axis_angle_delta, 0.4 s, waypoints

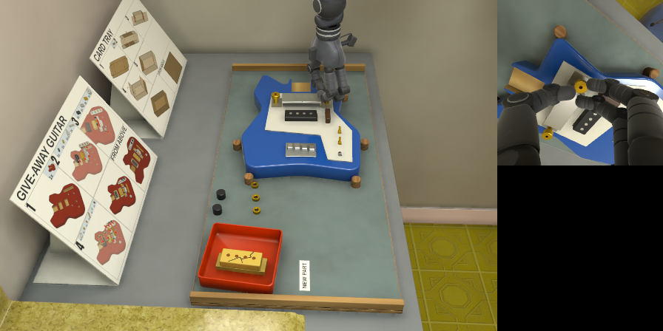R 754 -411 82, -1 0 -100, -71 71 1, 7, tips 0 -18 158, 15 19 161, -15 3 157. Base. Camera 489 762 911, 29 -68 -67, -93 -35 -5

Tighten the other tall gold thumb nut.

position: 0.3 -0.3 -0.1; rotation: -0.01 0.01 -1.00 45.6; gripper: 0.0; thumb: 0.0 0.6 -0.3; index: 0.0 -0.7 -0.3; middle: 0.0 0.0 0.0
base: 0.0 0.0 0.0
